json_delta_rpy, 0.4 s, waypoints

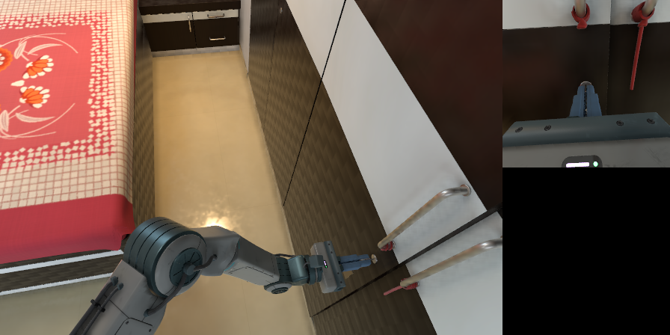R 351 -664 900, -2 -100 1, -100 2 4, 2. Camera 200 -320 1644, 53 -13 -84, -18 -98 4

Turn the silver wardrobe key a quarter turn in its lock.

{"arm": {"position": {"x": 1.0, "y": 2.1, "z": -0.2}, "rotation": {"roll": 0.9, "pitch": 42.2, "yaw": -0.2}, "grip": 0.00}}
